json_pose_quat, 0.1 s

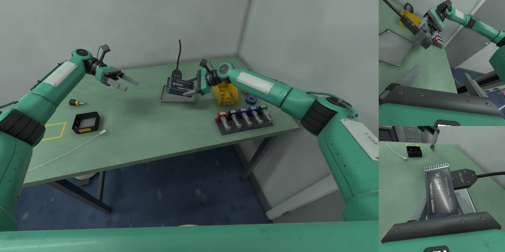R 771 -3 134, 23 83 -51, 95 -7 31, 65. L 713 242 194, -28 -87 -39, -90 10 43, 110. Camera 135 -1 603, 64 -2 -77, -2 -100 0
{"right": {"position": [0.771, -0.003, 0.134], "rotation": [0.221, -0.583, -0.645, -0.442], "gripper": 0.065}, "left": {"position": [0.713, 0.242, 0.194], "rotation": [0.510, 0.639, -0.537, 0.207], "gripper": 0.110}}

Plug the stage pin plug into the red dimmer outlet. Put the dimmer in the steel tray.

{"right": {"position": [0.788, 0.000, 0.130], "rotation": [0.211, -0.640, -0.609, -0.419], "gripper": 0.055}}
